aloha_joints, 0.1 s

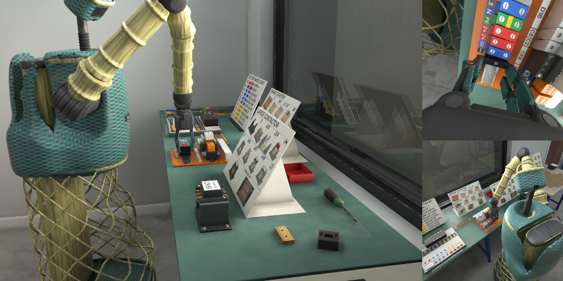R joints 135 7 46 135 108 37 -1, 434 41 66, 0 0 -100, 98 20 0, 46. Torso joints 621. Base. Camera 671 -1631 565, -7 96 -27, 100 6 -3
[2.351, 0.114, 0.801, 2.358, 1.889, 0.638, -0.017, 0.41, 0.621, 0.000, 0.000, 0.000]

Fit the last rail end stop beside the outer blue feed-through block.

[2.342, 0.098, 0.794, 2.355, 1.869, 0.622, 0.003, 0.32, 0.621, 0.000, 0.000, 0.000]
